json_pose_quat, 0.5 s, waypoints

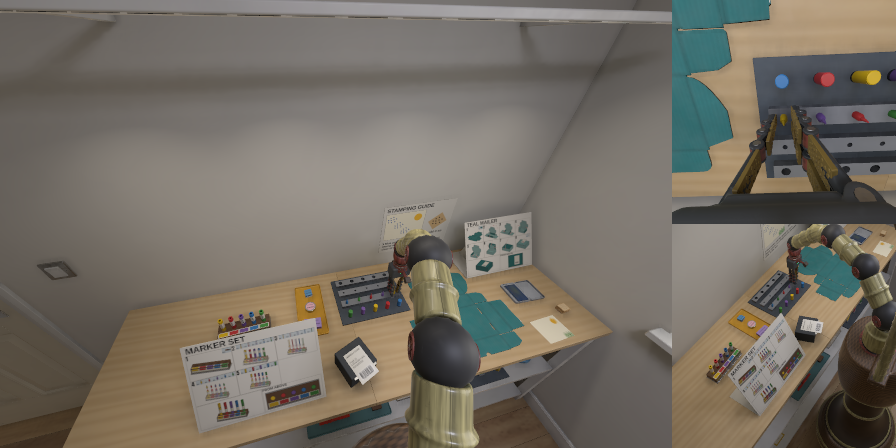R 662 -374 47, 0 0 -100, 12 99 0, 23. Base. Camera 63 155 1016, 75 -28 -60, -35 -94 0
{"arm": {"position": [0.662, -0.374, 0.047], "rotation": [0.001, 0.059, 0.998, 0.001], "gripper": 0.023}, "base": [0.000, 0.000, 0.000]}

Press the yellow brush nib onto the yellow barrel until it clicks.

{"arm": {"position": [0.662, -0.374, 0.045], "rotation": [0.002, 0.059, 0.998, 0.001], "gripper": 0.000}}
